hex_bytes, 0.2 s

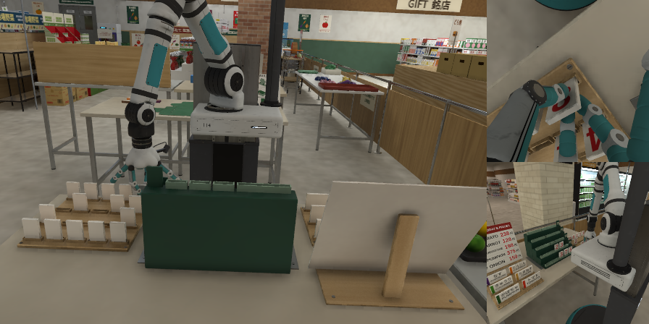R -296 486 1051, 0 100 0, 0 0 -100, 8, tips 0 -12 147, 113 -37 129, 7 9 147, -7 9 147, -112 -37 129. Base. Camera 531, 1 34 94, 100 -4 0

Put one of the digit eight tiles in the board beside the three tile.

800800800800800800FFF80084E7C77C08198347D47C37DB8317C77D784280E835800800800
